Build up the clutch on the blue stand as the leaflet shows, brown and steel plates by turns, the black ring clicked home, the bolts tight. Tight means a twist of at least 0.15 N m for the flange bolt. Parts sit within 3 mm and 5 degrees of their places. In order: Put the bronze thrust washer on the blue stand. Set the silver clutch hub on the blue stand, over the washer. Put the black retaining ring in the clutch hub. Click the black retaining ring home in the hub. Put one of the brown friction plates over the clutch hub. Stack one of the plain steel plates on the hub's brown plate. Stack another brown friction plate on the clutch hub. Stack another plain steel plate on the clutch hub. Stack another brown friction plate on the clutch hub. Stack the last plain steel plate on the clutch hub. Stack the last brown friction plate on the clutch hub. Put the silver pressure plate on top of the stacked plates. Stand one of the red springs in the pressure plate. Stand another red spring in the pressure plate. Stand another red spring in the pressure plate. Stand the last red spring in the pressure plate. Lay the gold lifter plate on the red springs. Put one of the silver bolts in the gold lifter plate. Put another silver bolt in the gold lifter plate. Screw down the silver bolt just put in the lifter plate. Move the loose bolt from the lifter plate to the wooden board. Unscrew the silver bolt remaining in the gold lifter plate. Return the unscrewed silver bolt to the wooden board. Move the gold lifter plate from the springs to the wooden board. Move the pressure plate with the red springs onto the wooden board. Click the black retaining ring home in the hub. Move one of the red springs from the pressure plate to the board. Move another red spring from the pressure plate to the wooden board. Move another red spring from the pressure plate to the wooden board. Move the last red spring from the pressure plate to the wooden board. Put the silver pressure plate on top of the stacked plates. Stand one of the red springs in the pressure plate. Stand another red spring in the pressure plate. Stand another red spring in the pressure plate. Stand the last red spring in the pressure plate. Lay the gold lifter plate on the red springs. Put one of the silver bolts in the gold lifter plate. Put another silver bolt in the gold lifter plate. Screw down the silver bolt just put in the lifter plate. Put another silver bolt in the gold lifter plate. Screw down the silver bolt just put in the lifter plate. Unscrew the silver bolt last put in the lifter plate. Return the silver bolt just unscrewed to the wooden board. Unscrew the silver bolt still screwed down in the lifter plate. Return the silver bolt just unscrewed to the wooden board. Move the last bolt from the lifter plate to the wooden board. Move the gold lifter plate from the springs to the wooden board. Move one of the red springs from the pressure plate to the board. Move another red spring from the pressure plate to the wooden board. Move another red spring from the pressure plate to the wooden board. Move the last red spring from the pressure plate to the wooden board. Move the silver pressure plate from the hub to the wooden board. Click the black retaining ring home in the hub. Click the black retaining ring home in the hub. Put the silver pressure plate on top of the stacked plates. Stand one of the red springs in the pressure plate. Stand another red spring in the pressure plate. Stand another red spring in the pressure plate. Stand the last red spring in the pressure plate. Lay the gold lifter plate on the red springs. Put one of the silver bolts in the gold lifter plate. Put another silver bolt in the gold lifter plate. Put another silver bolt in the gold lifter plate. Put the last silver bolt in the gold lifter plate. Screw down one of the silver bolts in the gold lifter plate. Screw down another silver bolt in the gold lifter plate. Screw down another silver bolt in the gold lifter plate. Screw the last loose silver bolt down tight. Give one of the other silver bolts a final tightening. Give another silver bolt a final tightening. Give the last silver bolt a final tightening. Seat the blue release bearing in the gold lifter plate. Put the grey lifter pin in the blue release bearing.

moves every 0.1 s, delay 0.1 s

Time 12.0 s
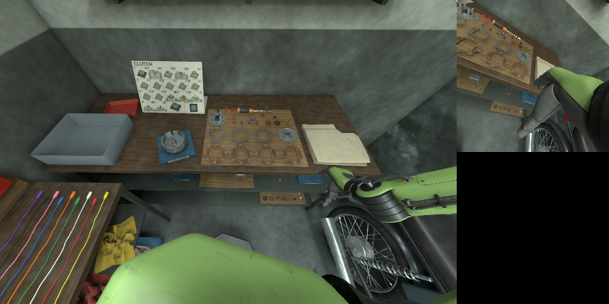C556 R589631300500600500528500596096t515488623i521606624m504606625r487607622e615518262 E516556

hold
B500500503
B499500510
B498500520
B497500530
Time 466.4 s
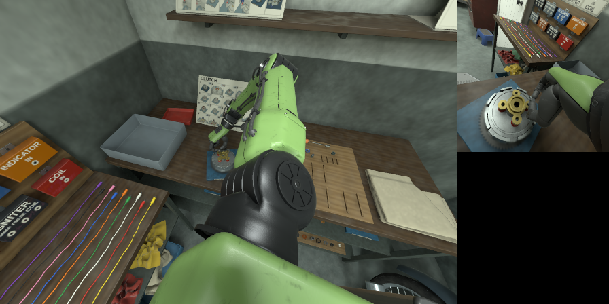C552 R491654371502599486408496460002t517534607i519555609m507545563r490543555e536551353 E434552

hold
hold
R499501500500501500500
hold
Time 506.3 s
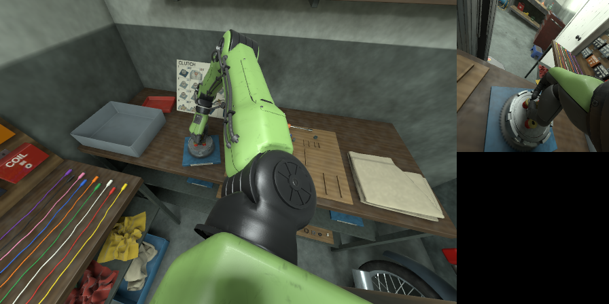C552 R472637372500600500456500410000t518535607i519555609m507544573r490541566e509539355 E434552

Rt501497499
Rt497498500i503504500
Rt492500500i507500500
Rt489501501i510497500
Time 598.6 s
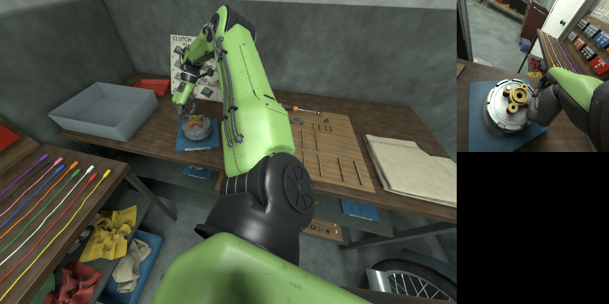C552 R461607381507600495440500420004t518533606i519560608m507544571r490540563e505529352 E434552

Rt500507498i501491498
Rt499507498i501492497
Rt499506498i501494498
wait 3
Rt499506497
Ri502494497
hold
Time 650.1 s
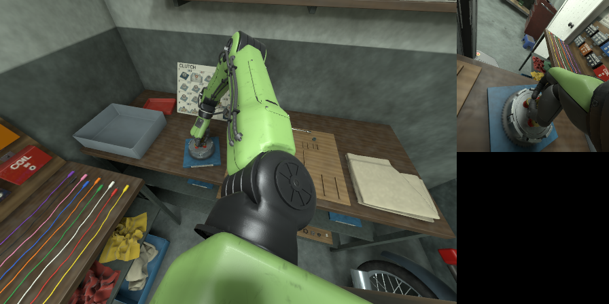C552 R473642373501600504442504418000t517535607i519555608m506545563r490543556e513540355 E434552

Rt500499500i500501500
Rt500498500i500502500
Rt500496500i499504500
Rt500495500i499505500
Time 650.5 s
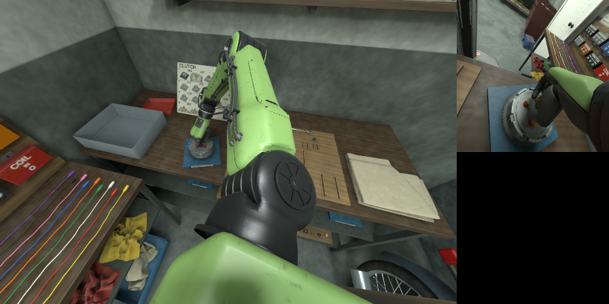C552 R473642373501600504442504418001t517534607i519556608m506545563r490543556e513540355 E434552

Ri499507500m500499505r500498504
Rt500499500m500500506r500497506
Ri500503500m500500506r500497507
Rm500500506r500499506
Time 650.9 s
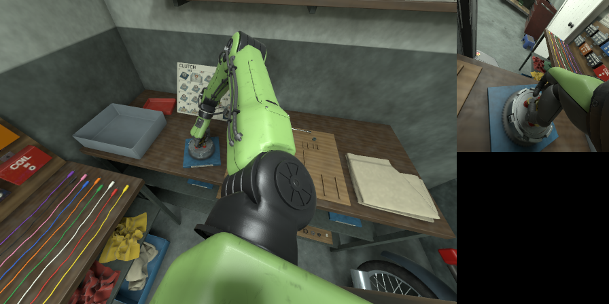C552 R473642373501600504442504418008t517530607i518563608m506544568r490540560e513540355 E434552

Rm500499505
Rm500499504
Rr500500501
hold
R500499500
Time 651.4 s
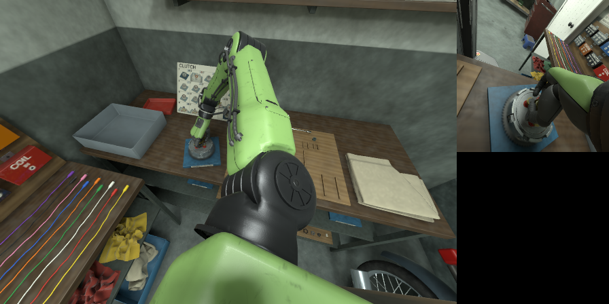C552 R473642373500600504442504418008t517531607i518564608m506543574r490540566e513540355 E434552

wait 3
Rt500505500i500495500
hold
Ri500495500
Ri501494500
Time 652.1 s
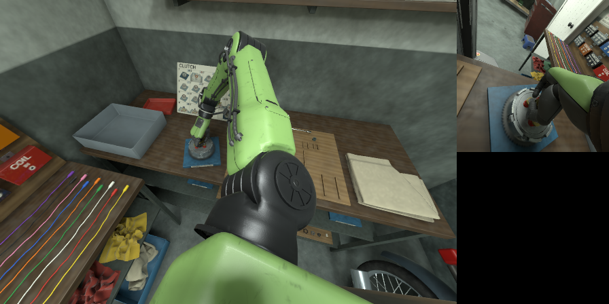C552 R473642373500600504442504418002t517535607i518560608m506543574r490540566e513540355 E434552

Rt500501500i501494500
Rt500501500i501494500
Rt500499499i500498499
Rt501502497i501496497m500500499r500501499
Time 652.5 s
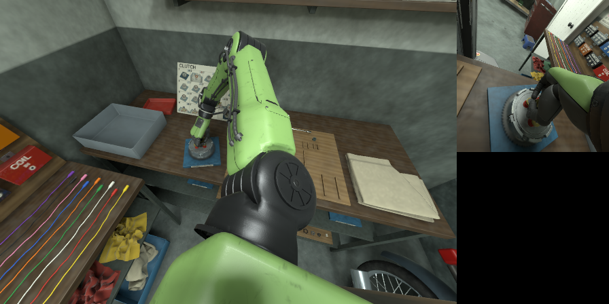C552 R473642373500600504442504418000t517535607i519555609m506543574r490540566e513540355 E434552

R500500500m500500497r500501498
Rt501505498i501495497r500500497
Ri500494497m500500497r500500497
Rt501506498i501493497m500500497r500500497
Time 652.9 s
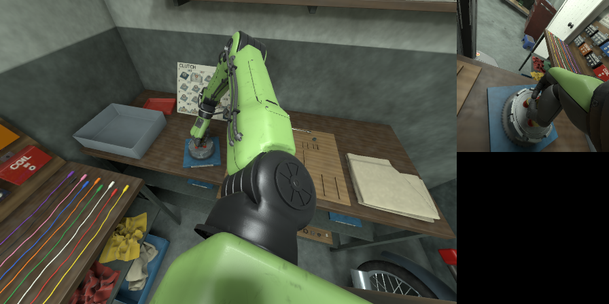C552 R473642373501600504442503418000t518535606i519555608m506543571r490540563e513540355 E434552

Rt501507497m500500497
Ri502492496m500500497r500501498
Rt500508496i501492495m500500497r500501498
hold
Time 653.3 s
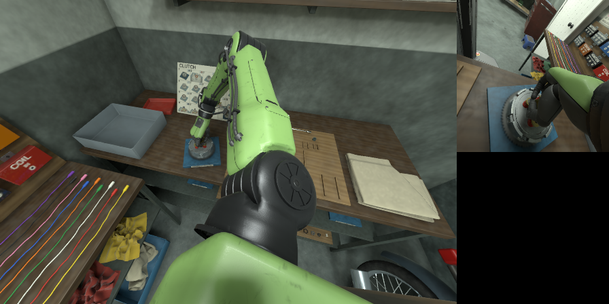C552 R473642373500600504442503418000t518535606i520555609m506544568r490541560e513540355 E434552

Rt501510495i501491494m500501498r500501498
hold
Ri502490494m500501498r500501498
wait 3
Rm500500499r500501499
hold
hold
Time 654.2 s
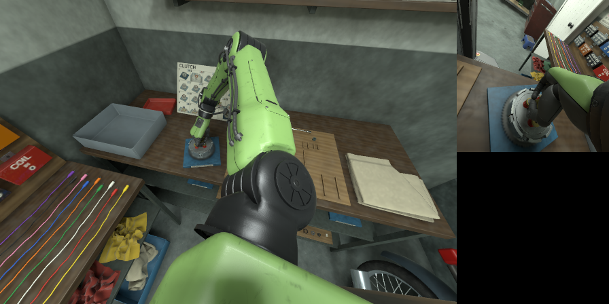C552 R473642373500600504442503418000t517535606i519555609m506545564r490543556e513540355 E434552

Rt501506497i501495497m500500501r500499501
Rt500499500i500504500m500500503r500499502
Rt500498500i500505500r500499503
Rm500500503r500499503
Rt501498500m500500503
Ri499501500r500500502
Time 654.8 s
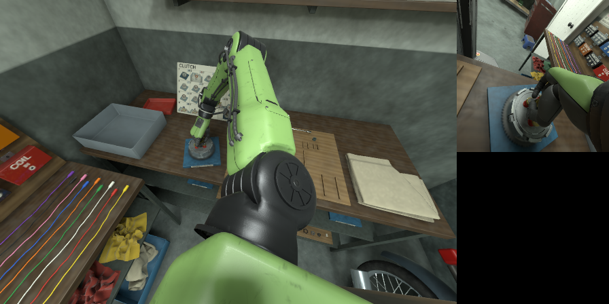C552 R473642373500600504442503418003t517534606i519559609m506545566r490542559e513540355 E434552

Ri499499500m500500502
Rt500503499i500495499
Rt501508497i502489496m500500501r500500501
Rt501512496i503486495
